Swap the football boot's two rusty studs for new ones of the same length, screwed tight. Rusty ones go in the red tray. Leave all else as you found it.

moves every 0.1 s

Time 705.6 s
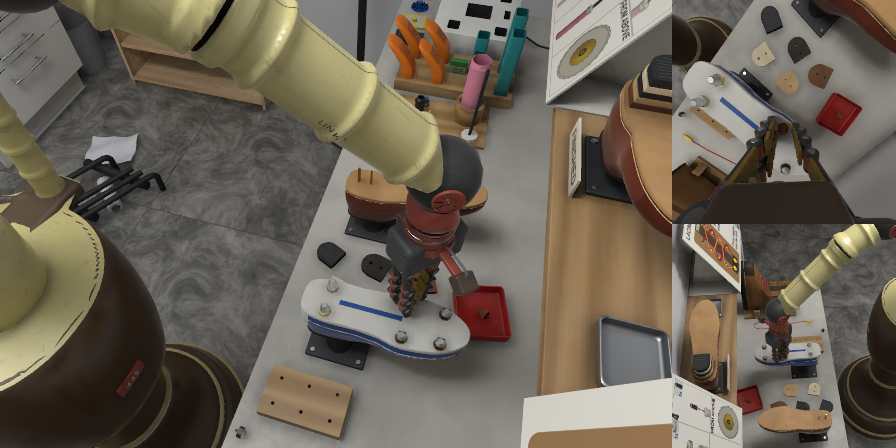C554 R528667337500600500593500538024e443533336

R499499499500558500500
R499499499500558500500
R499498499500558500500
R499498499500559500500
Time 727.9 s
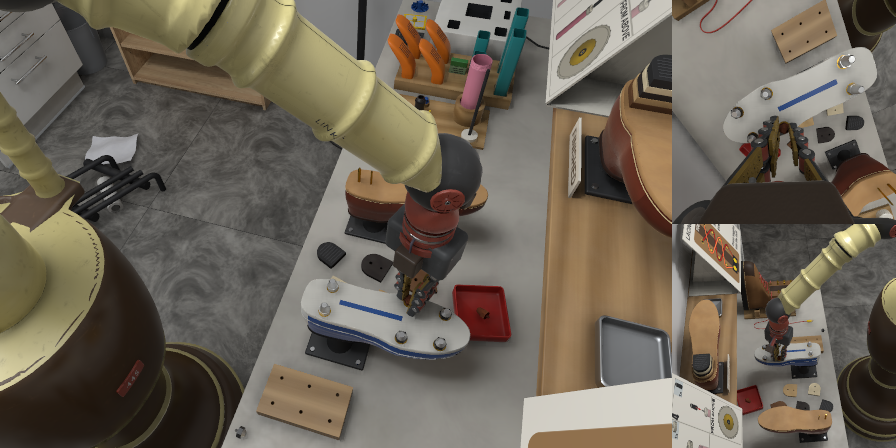C554 R527666337500600500424500565015e443533336

R499498500500496500500
R499498500500478500500
R498498500500457500500
R498498500500445500500
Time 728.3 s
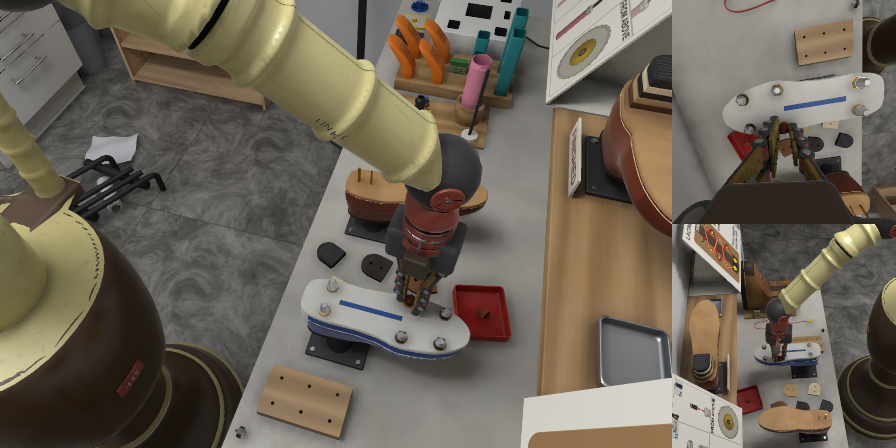C554 R527666337500600500405500532015e443533336

R499498499500442500500
R499498499500442500500
R499498499500442500500
R499498499500442500500
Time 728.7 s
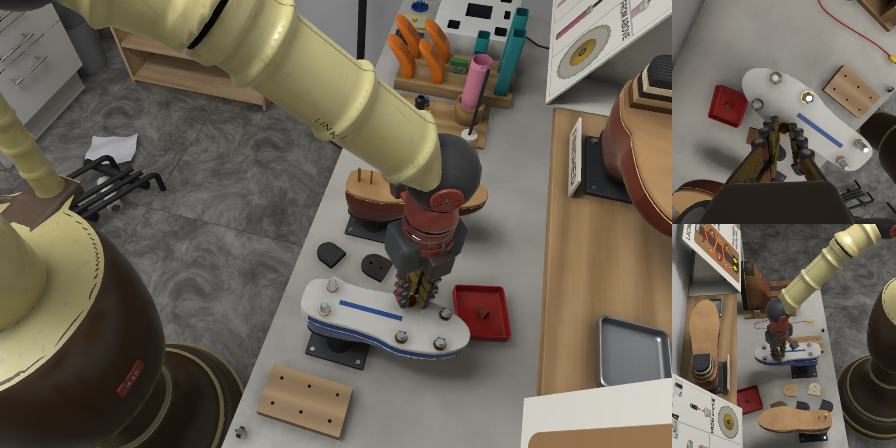C554 R527666337500600500411500453015e443533336

R499498499500442500500
R499498499500443500500
R499498500500443500500
R499498500500442500500
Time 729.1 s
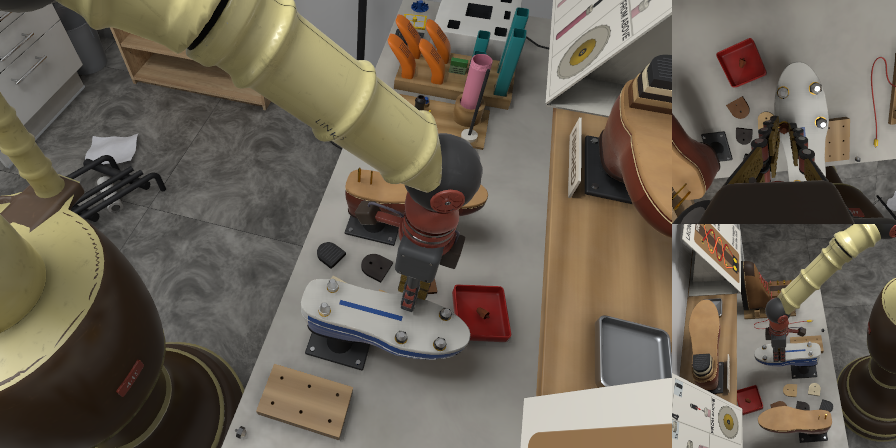C554 R527666337500600500472500404015e443533336

R499498500500442499500
R499498500500442499500
R499498500499442500500
R499498500499442500500
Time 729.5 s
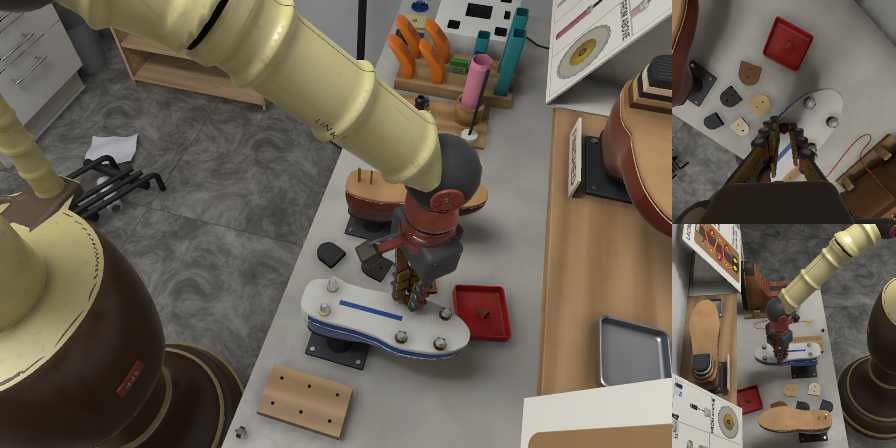C554 R527666337500600500550500413015e443533336

R499498500500442500500
R499498500500442500500
R499498500500442500500
R499498500500442499500
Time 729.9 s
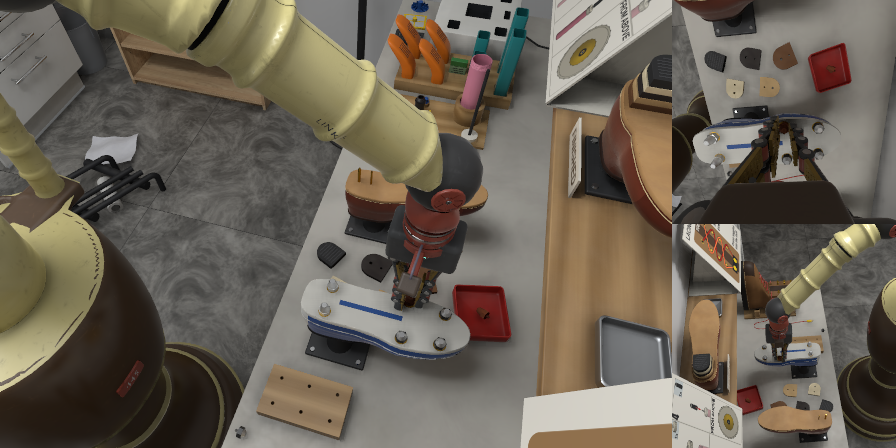C554 R527666337500600500597500476015e443533336

R499498500500442499500
R499498500500442500500
R499498500500442500500
R499498500500442500500
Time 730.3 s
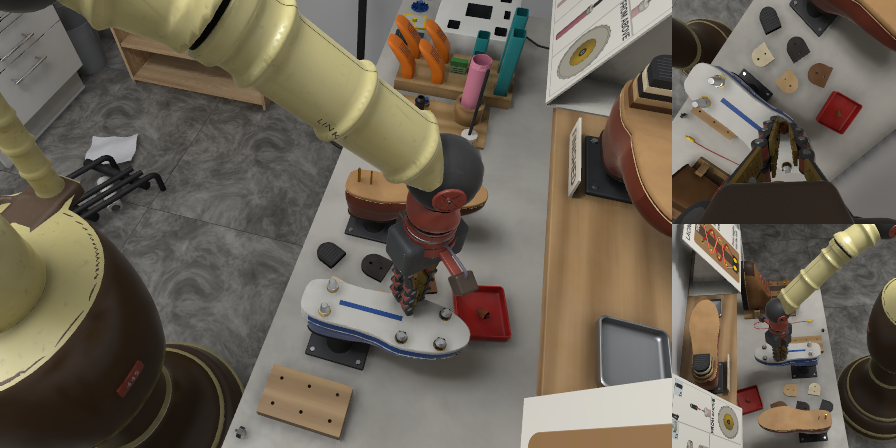C554 R528666337500600500584500554015e443533336

R498498500500443499500
R498498500500443499500
R498497500500446500500
R498496500500464500500
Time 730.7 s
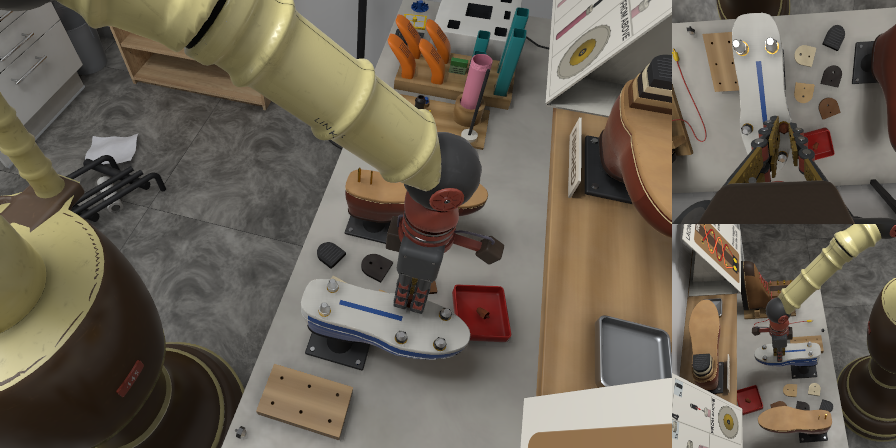C554 R528666337500600500524500597015e442533336

R499495500500485500500
hold
hold
hold
hold
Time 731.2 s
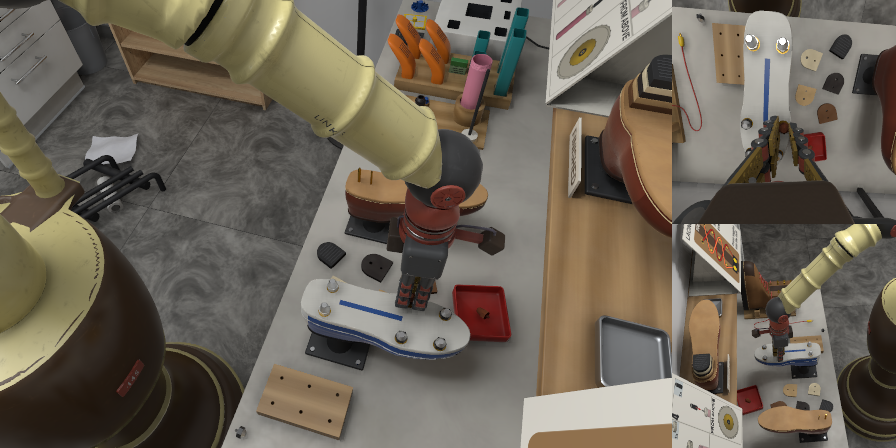C554 R528665337500600500518500598015e442532336

R501487504499499498500
R504478511498498495500
R512478525495496490500
R519493535493495487500
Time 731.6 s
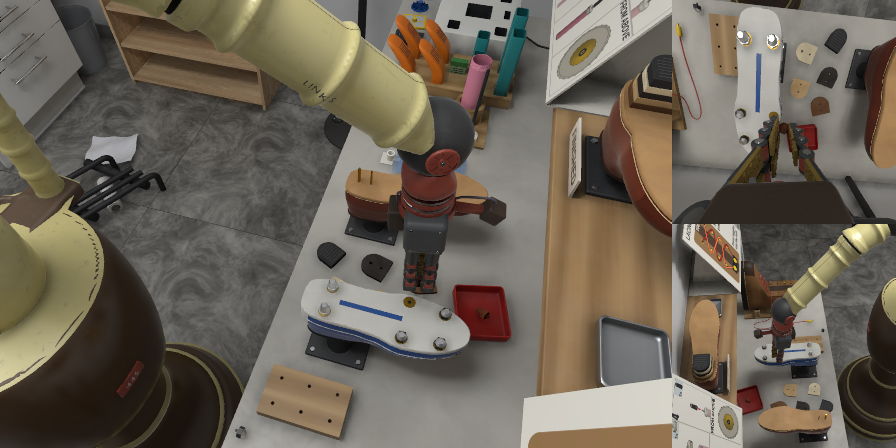C554 R531659344509599496515503599015e438529339

R529510532492496484500
R535523520493500483500
R535532507494505482500
R533533500495508481500
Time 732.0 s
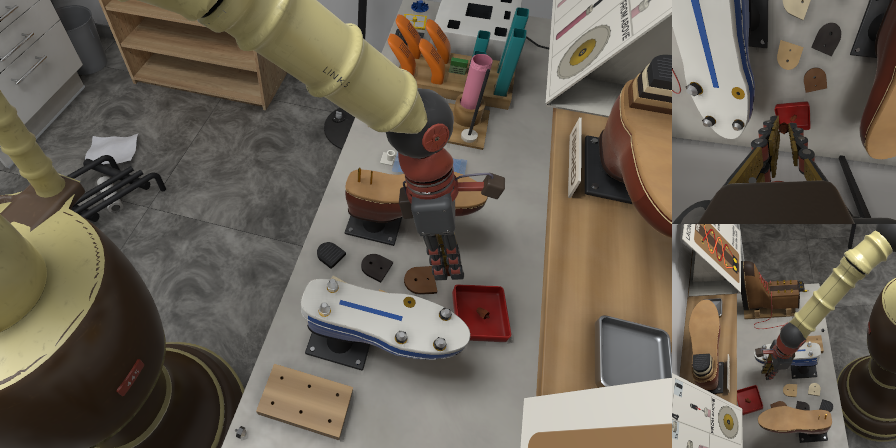C554 R545669351530594485518510598015e442535347

R530534499496509481500
R530533499497509481500
R530535499497509481500
R528535499498508481500
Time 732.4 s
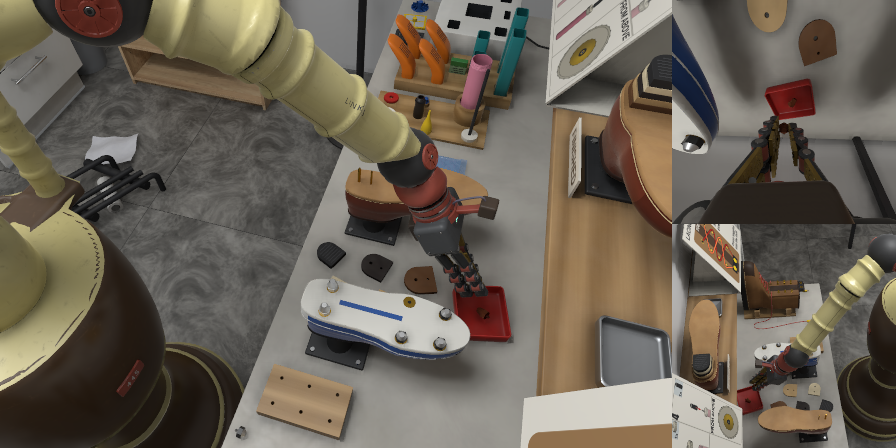C554 R558683351549583475533508594015e448550351

R520532499498507483500
R511525499499505487500
R504514499499503492500
R500504498500501496500
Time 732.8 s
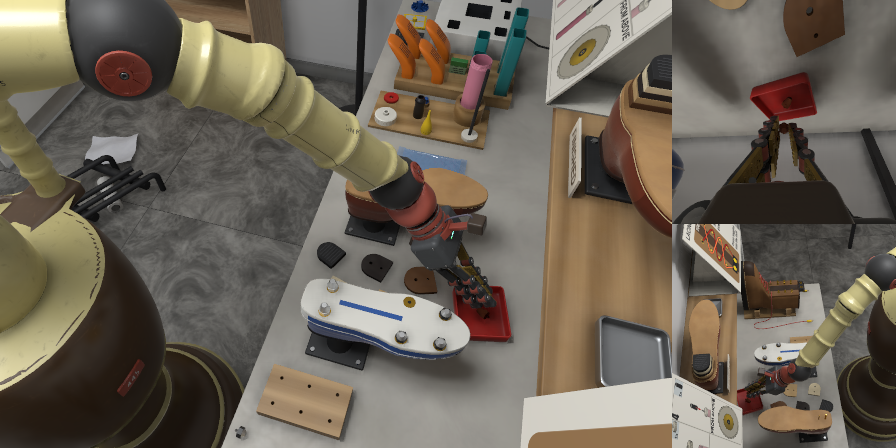C554 R563693351560575471539505592015e447567353

hold
hold
hold
hold
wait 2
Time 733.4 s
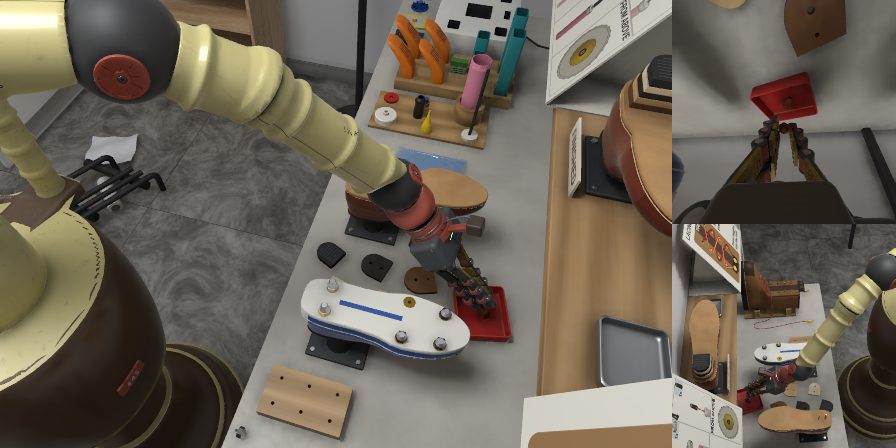C554 R563693350560575471539504592014e447568353

R506509496
R513519493
R512524493
R506518497500500499515
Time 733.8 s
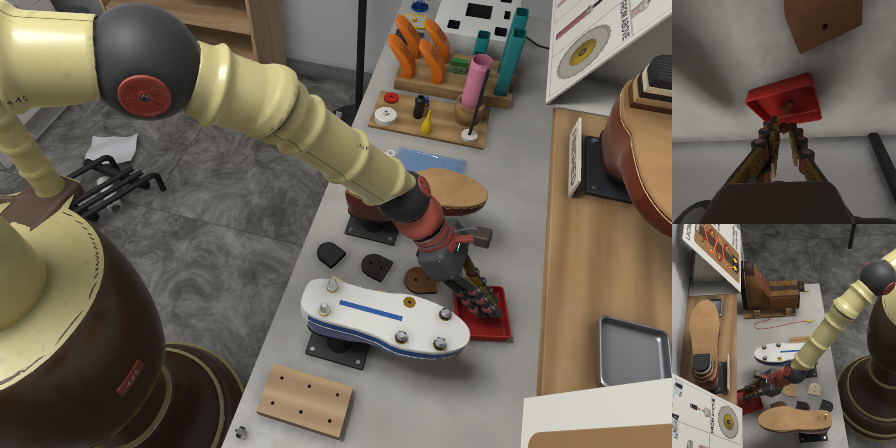C554 R567699349559575471539504592014e451574352

R499509499500500499511
R497501500
hold
hold
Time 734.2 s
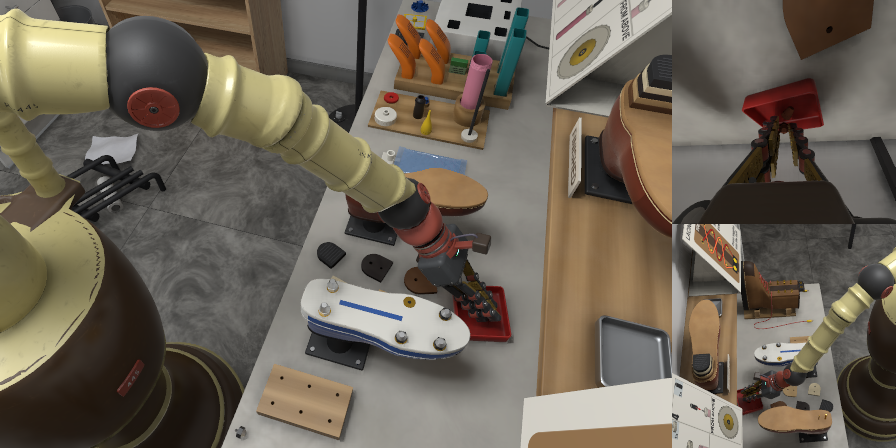C554 R567702348560574471540504592016e451576352

hold
hold
hold
hold
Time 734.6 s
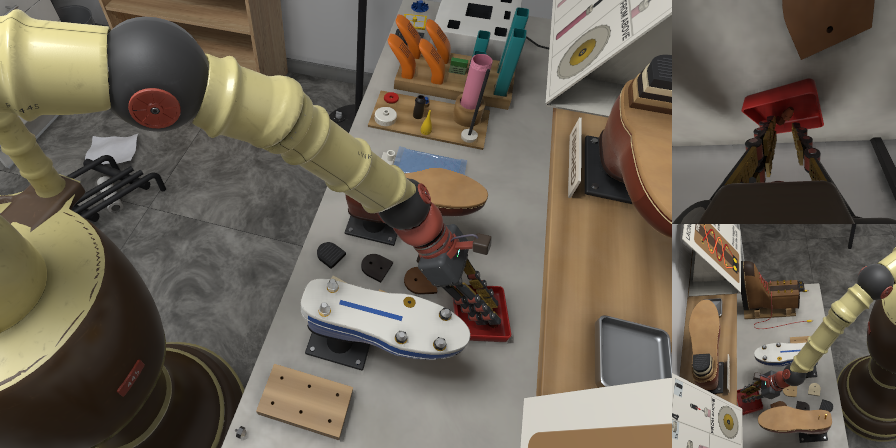C554 R567702348560574471540504592026e451576352

hold
hold
R498480499
R496461499501501500504
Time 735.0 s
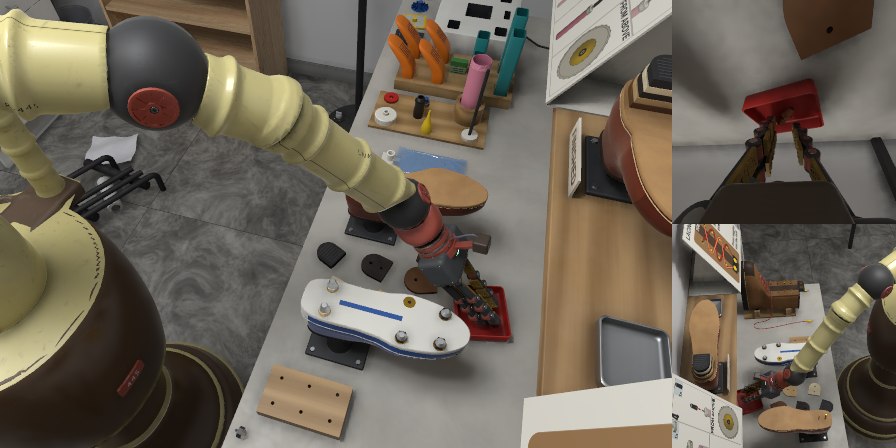C554 R567701348560575471539504592026e451575352

R490445498508508499500
R480446495515516499500e483458493
R473447493519521499500
R468449492519523499500
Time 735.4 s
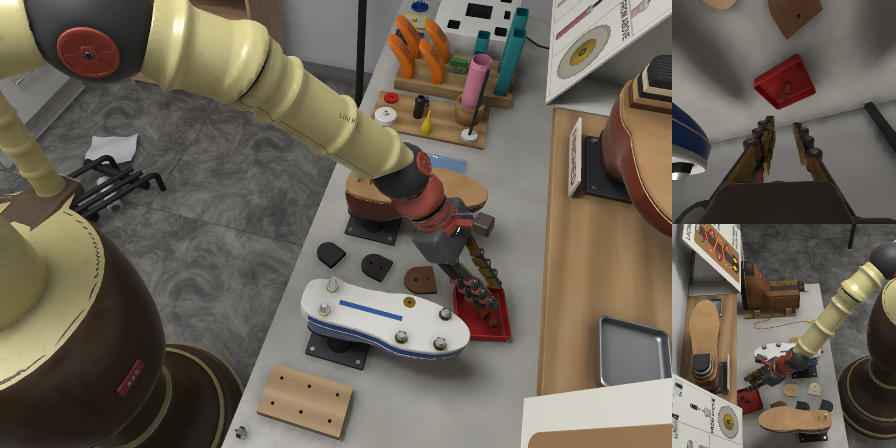C554 R561680347557578473555489583030e442557349

R465451492519524500500
R464452492518525500500
R460457490518525500500
R454464487518526501500
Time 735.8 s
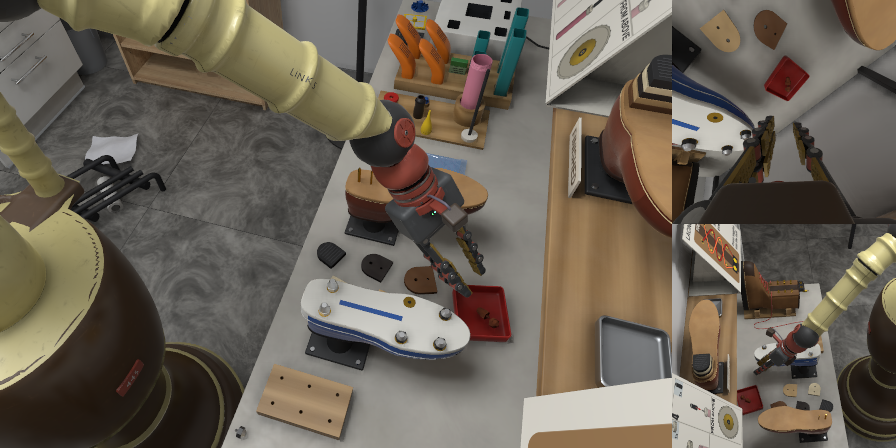C554 R547662344550583476578469555030e429539345

R448476483517527501500
R445486481517528501500
R443496480516529501500
R443498480516530501500
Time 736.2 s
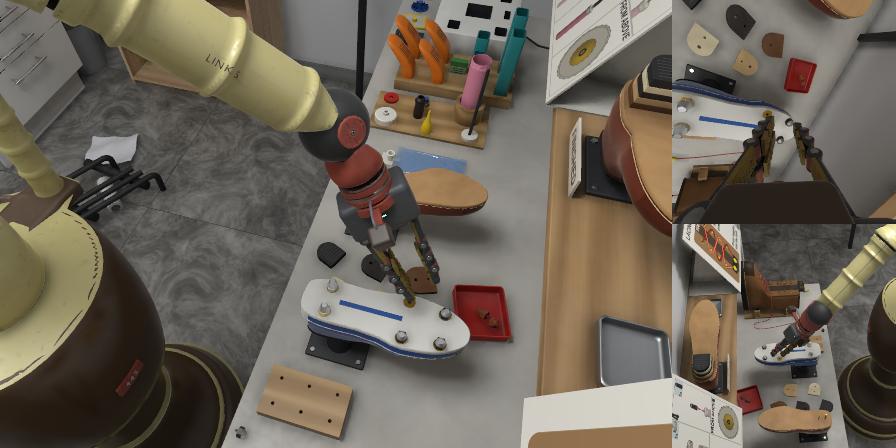C554 R526655337542588480591460515030e414529341

R442500479515531502500
R442499479515531502500
R442499479514532502500
R442501479513533502500
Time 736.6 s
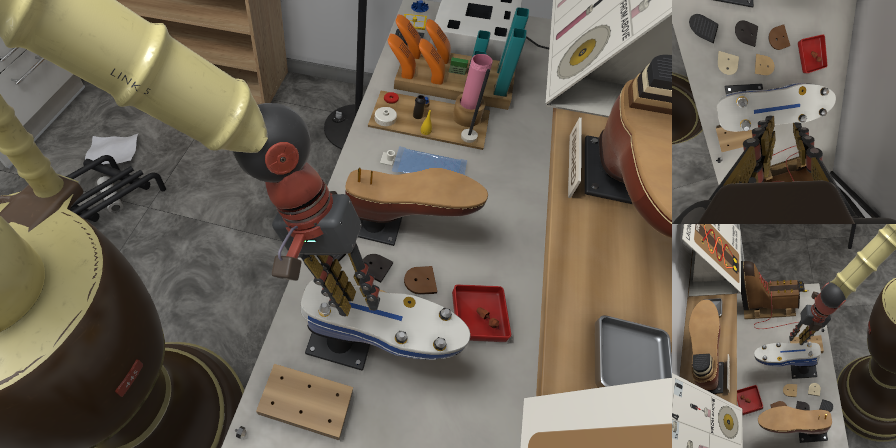C554 R503655330533593482587463468030e399524337

R445507477513534503500
R449516475513535503500e483501493
R457528473512536503500
R463537472511536503500
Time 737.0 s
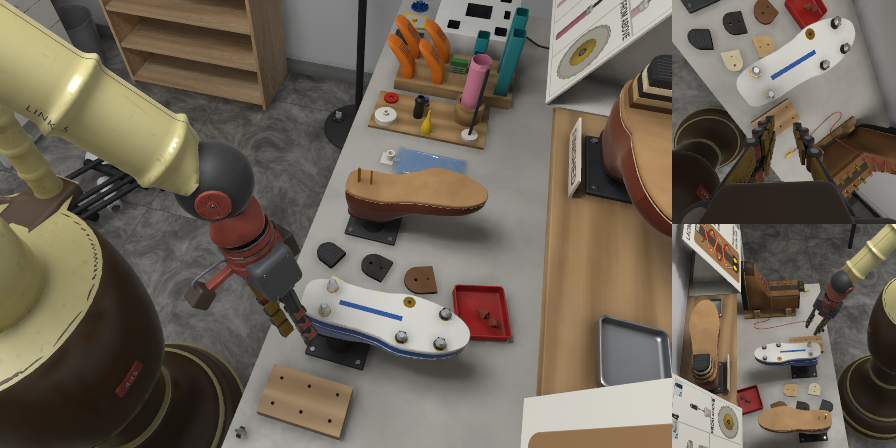C554 R484661320523596486562474426030e390524334

R467540472510536502500
R469541472510537502500
R468542472509537502500
R469541472509537503500
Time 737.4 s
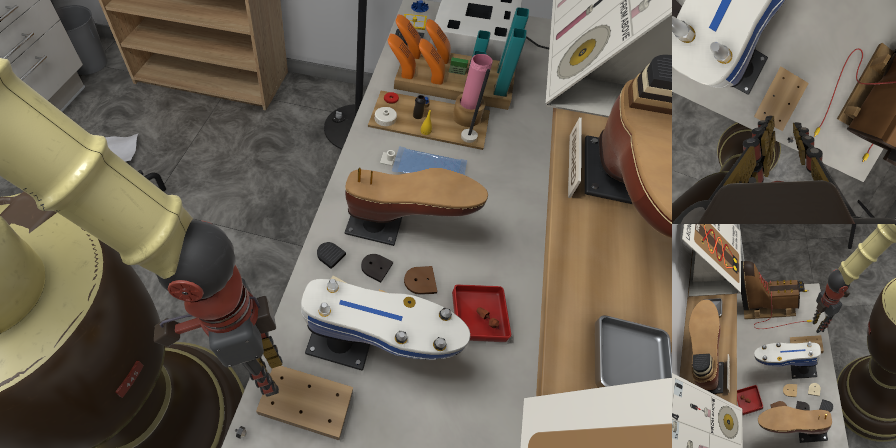C554 R471678309514599491518488402030e397529329

R470540473508537503500
R473538475507535502500
R479532481505528502500
R485525488504520502500
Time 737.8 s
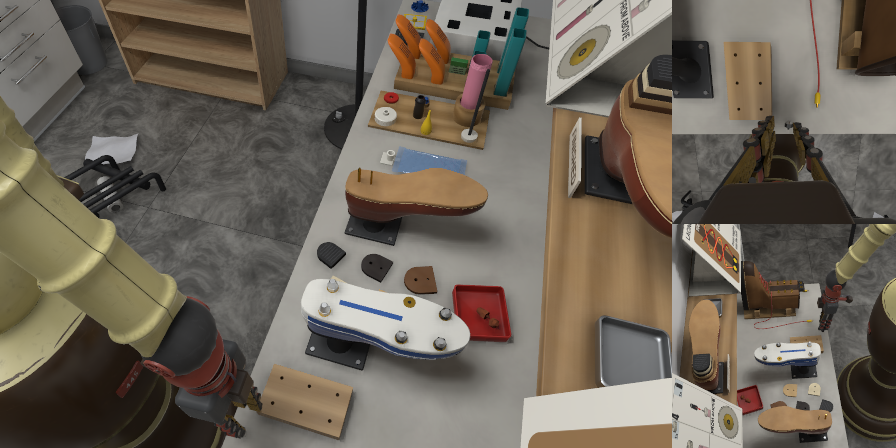C554 R461694300507600497471499404030e405536322

R493513494502511501500
R497504498500504500500
R499498500
hold
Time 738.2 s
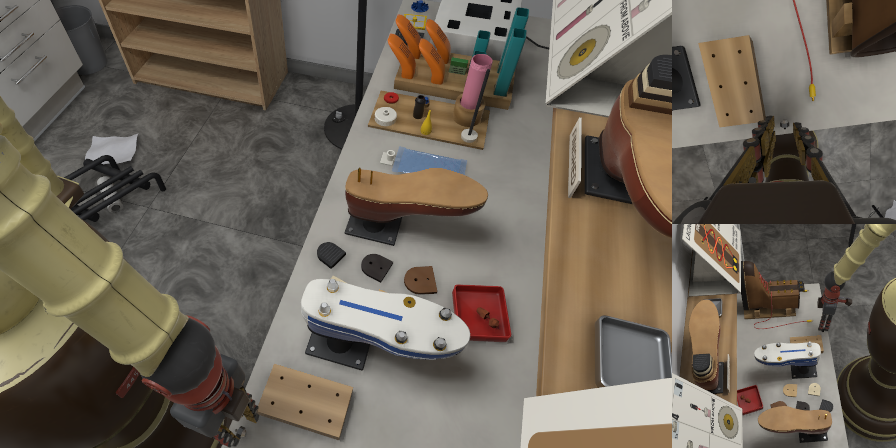C554 R459698298506600498462500408030e407538320

hold
hold
R500508498
R500517498
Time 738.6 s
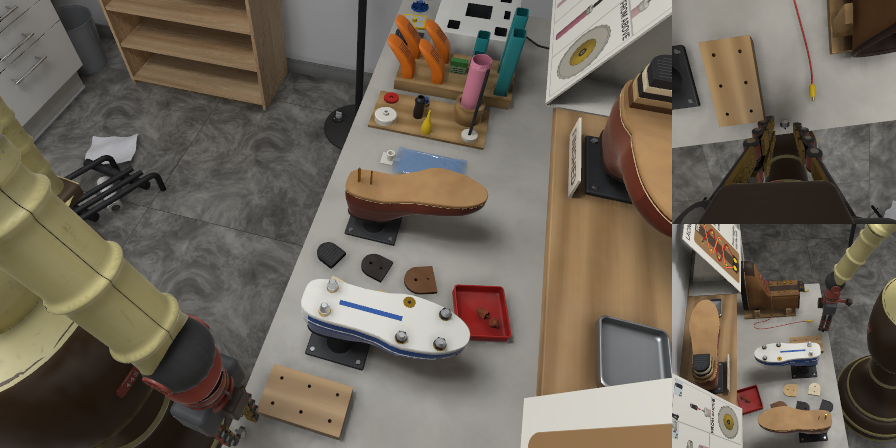C554 R460699298506600497462500408030e408538320

R500520498
R500515499
R500510499
R499507500
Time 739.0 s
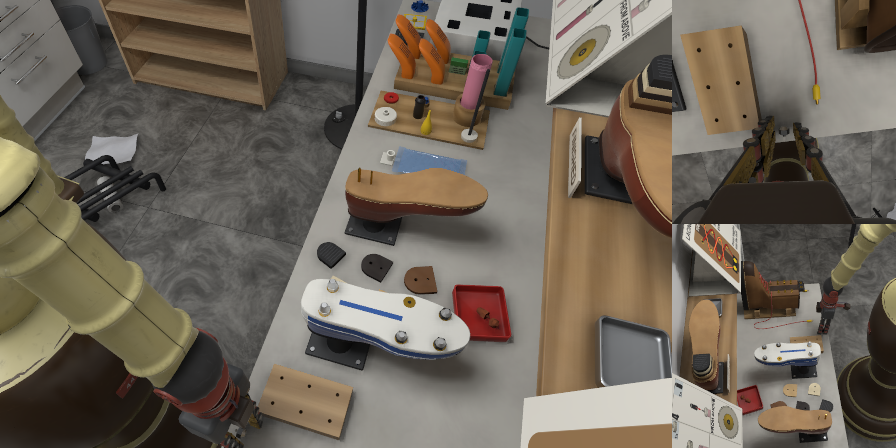C554 R460706298506600497462500408030e413543317

R499503500
hold
hold
R499499499500500499485
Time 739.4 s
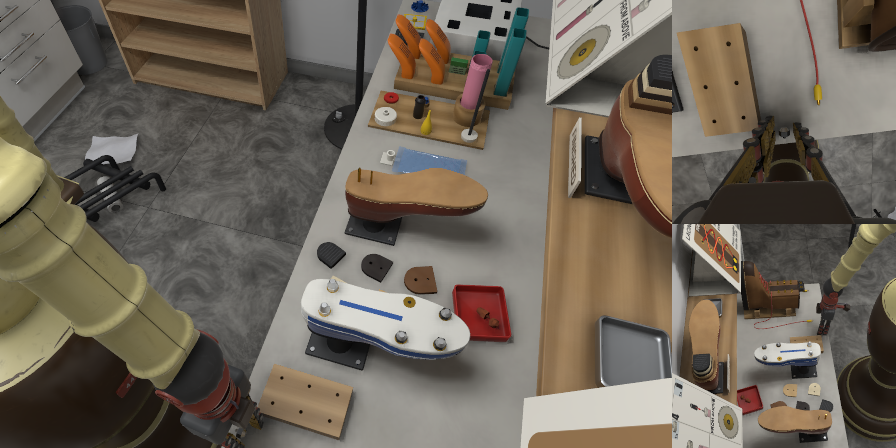C554 R460707298506600497462500407030e413544317

hold
R498499500500500500500
R499498500
hold
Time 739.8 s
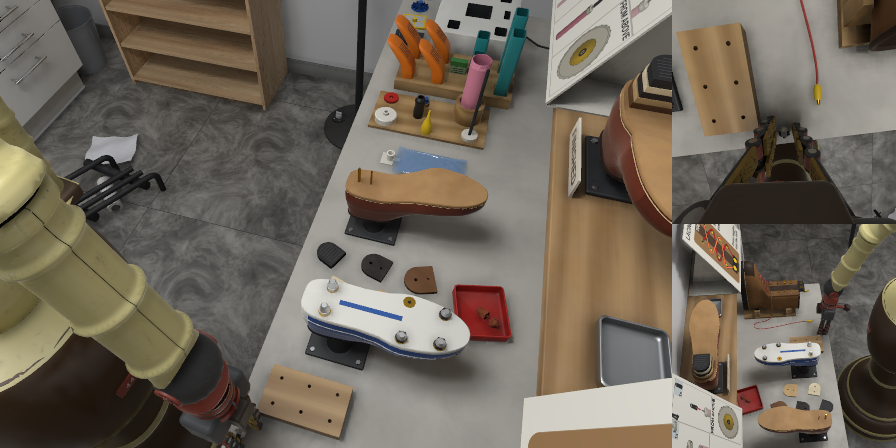C554 R460708298506600497462500407022e413544317

hold
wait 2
R499498500500500500495
hold
hold
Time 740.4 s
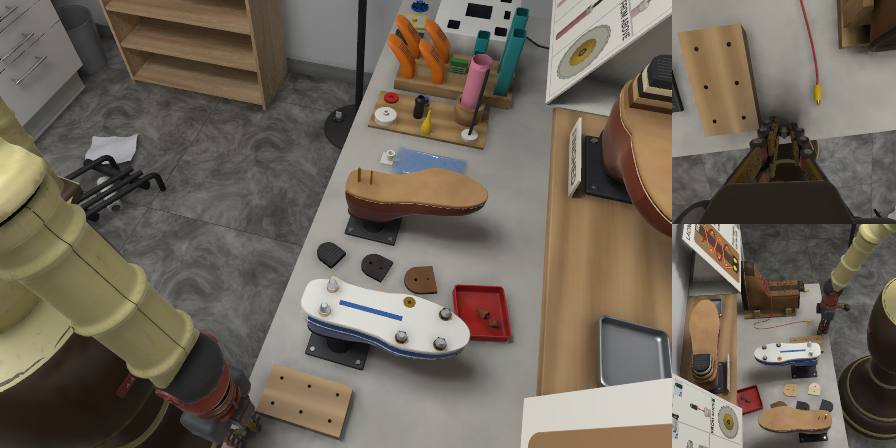C554 R460707298506600497462500407017e413544317

hold
hold
hold
R500489499501504500500
R502479499501511500500
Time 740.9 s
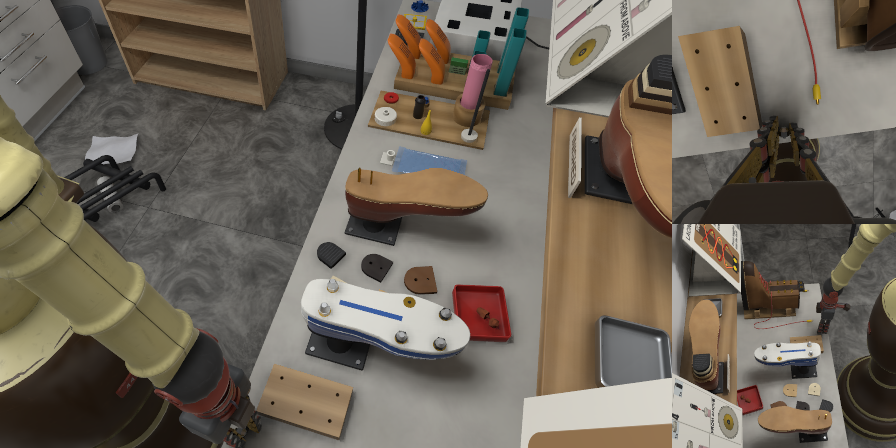C554 R461705298506600497459500409017e413543317

R508475500502525500500
R513480500502538501500
R517485500503546502500
R519487500503548502500
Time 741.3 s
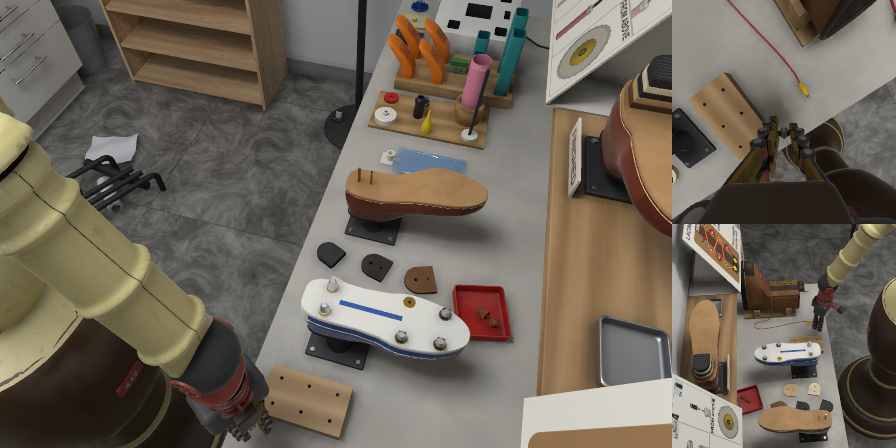C554 R466698298503600498418501442017e412539319

R519488501502549501500
R520489501501549501500
R520491501501549501500
R521492500500548501500
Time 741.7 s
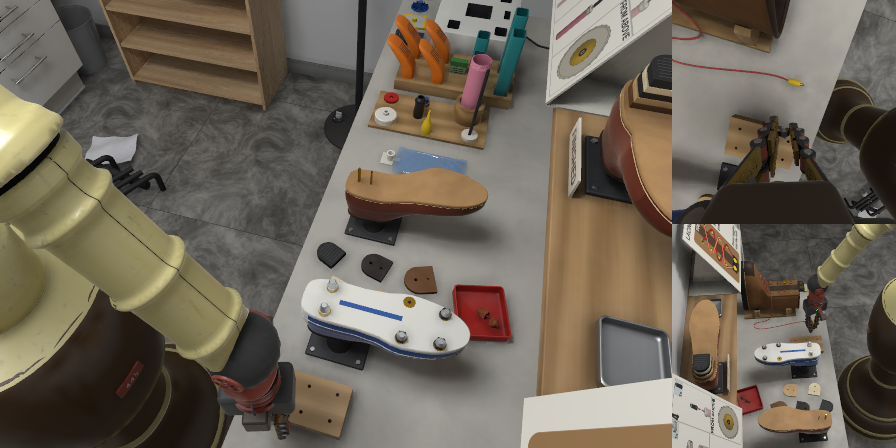C554 R475694298499600498400499507017e417539319

R521495500500548501500
R522497500499548501500
R522499501499548501500
R521500501498548501500
